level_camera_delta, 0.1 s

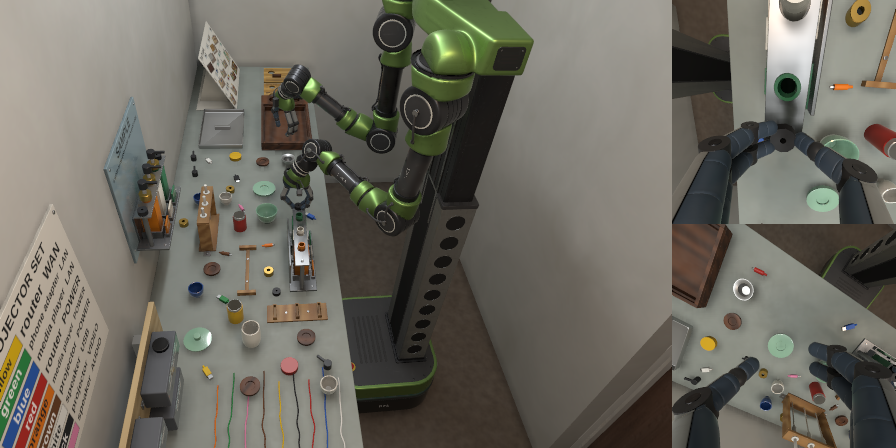R -125 1012 1558, -1 100 0, 67 0 -74, 53, tips 0 -36 145, 12 35 147, -12 35 146. L -55 1138 1273, 6 100 0, -99 6 -9, 17, tips 0 19 144, 12 -15 145, -12 -16 146. Base. Camera 1288, 5 69 72, 100 -7 0

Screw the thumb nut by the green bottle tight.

R501500500500500500499t500500500i500500500m500501500 L500499500501555502486t500488496i500509497m500510497 B500500500
